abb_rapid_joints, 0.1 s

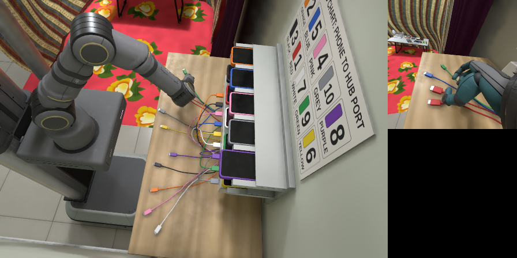R joints -23 33 -5 115 -100 -48 87, 377 271 54, -41 30 -86, 54 84 3, 13, tips 14 21 91, 15 58 91, 6 36 62. Torso joints 528. Base. Camera 459 -325 832, -1 46 -89, 99 10 4
MoveAbsJ [-23.2,33.0,-4.5,114.6,-100.5,-48.1,87.5], vmax, fine, tool0;
g_MoveTo 13.4;
Set_thumb [13.9,21.2,90.7];
Set_index [14.6,58.3,91.5];
Set_middle [5.6,36.1,61.7];
Set_torso [527.7];
Set_base [0.0,0.0,0.0];

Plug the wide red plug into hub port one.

MoveAbsJ [-23.1,37.3,-3.5,114.0,-98.8,-47.1,82.5], vmax, fine, tool0;
g_MoveTo 13.6;
Set_index [14.2,59.0,91.5];
Set_middle [5.6,36.3,61.3];
